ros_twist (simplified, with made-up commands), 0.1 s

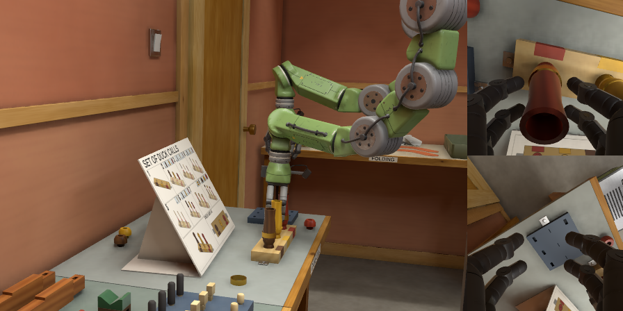R 490 -306 1019, 0 0 -100, -87 50 0, 46, tips 18 -31 147, 18 31 147, -18 31 146, -18 -31 147. L 456 -38 887, 4 2 -100, -18 98 1, 48, tips 19 32 147, 18 -32 147, -18 -31 147, -18 31 146. Base. Camera 156 1535 1301, 26 -95 -15, -96 -26 3

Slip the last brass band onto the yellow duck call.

right_twist: {linear: {x: 0.000, y: 0.000, z: 0.000}, angular: {x: 0.00, y: 0.00, z: 0.00}}
right_gripper: {position: 0.047}
right_thumb: {thumb_x: 0.000, thumb_y: 0.000, thumb_z: 0.000}
right_index: {index_x: 0.000, index_y: 0.000, index_z: 0.000}
right_middle: {middle_x: 0.000, middle_y: 0.000, middle_z: 0.000}
right_ring: {ring_x: 0.000, ring_y: 0.000, ring_z: 0.000}
left_twist: {linear: {x: 0.002, y: -0.002, z: 0.053}, angular: {x: 0.00, y: 0.00, z: 0.00}}
left_gripper: {position: 0.048}
left_thumb: {thumb_x: 0.000, thumb_y: 0.000, thumb_z: 0.000}
left_index: {index_x: 0.000, index_y: 0.000, index_z: 0.000}
left_middle: {middle_x: 0.000, middle_y: 0.000, middle_z: 0.000}
left_ring: {ring_x: 0.000, ring_y: 0.000, ring_z: 0.000}
cmd_vel: {linear: {x: 0.000, y: 0.000}, angular: {z: 0.00}}
